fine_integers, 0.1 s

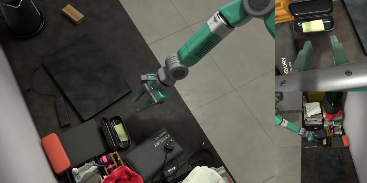R 182 530 881, -30 61 -73, 90 44 0, 35. Base. Camera -305 553 2050, 42 -2 -91, -5 -100 -1
18197,52986,88143,-12941,-20864,-5147,3524,0,0,0

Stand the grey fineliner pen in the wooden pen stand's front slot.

21366,48483,86816,-12979,-20498,-5367,3524,9,6,0
